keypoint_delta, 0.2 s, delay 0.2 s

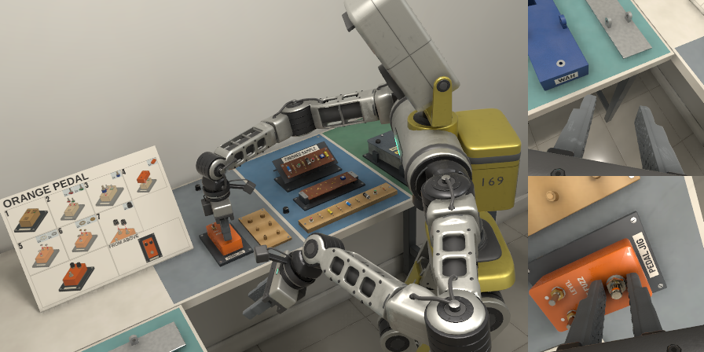R -227 921 1203, 0 100 0, 26 0 -96, 22. L -135 820 830, -72 68 14, 19 0 98, 39. Base. Camera 982, -7 53 84, 99 14 0

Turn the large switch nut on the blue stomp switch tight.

R500500500517500496483500504 B500500500
